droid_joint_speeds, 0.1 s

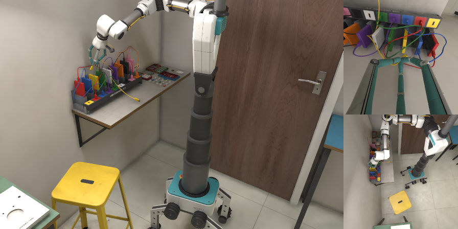R joints 94 23 -111 100 61 -76 30, 691 -60 1075, 45 -16 -88, 55 83 13, 0, tips 0 -5 201, 3 3 201, -5 3 201. Torso joints 513. Base. Camera -279 1326 1737, 27 -81 -52, -94 -34 4

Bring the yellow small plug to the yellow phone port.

[0.32, -0.03, -0.33, 0.12, 0.07, 0.23, -1.09, 0.93, 0.000, 0.000, 0.000, 0.000, 0.000, 0.000, 0.000, 0.000, 0.000, -0.040, 0.000, 0.000, 0.00]
